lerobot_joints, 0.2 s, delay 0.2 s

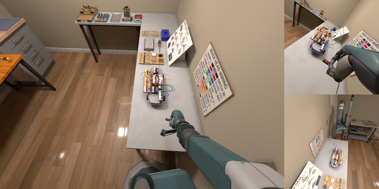R joints -77 11 141 -14 13, 138 427 237, -11 12 -99, 40 91 7, 0, tips 18 40 107, 19 52 108, 7 46 62. Torso joints 738. Base. Head 82 58. Camera -51 240 855, 7 52 -85, 99 -14 0
{"j1.pos": -76.7, "j2.pos": 10.8, "j3.pos": 141.1, "j4.pos": -13.8, "j5.pos": 12.8, "grip.pos": 0, "thumb_x.pos": 17.9, "thumb_y.pos": 40.2, "thumb_z.pos": 107.1, "index_x.pos": 19.0, "index_y.pos": 51.7, "index_z.pos": 108.3, "middle_x.pos": 6.6, "middle_y.pos": 45.6, "middle_z.pos": 62.0, "t1.pos": 738.1, "forward.pos": 0.0, "left.pos": 0.0, "turn_left.pos": 0.0, "pan.pos": 82.0, "tilt.pos": 58.1}

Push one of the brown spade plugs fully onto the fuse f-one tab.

{"j1.pos": -72.3, "j2.pos": 13.4, "j3.pos": 127.0, "j4.pos": -5.2, "j5.pos": 2.0, "grip.pos": 0, "thumb_x.pos": 20.9, "thumb_y.pos": 58.2, "thumb_z.pos": 94.1, "index_x.pos": 23.0, "index_y.pos": 34.7, "index_z.pos": 95.3, "middle_x.pos": 6.6, "middle_y.pos": 45.8, "middle_z.pos": 62.0, "t1.pos": 738.1, "forward.pos": 0.0, "left.pos": 0.0, "turn_left.pos": 0.0, "pan.pos": 82.0, "tilt.pos": 58.1}
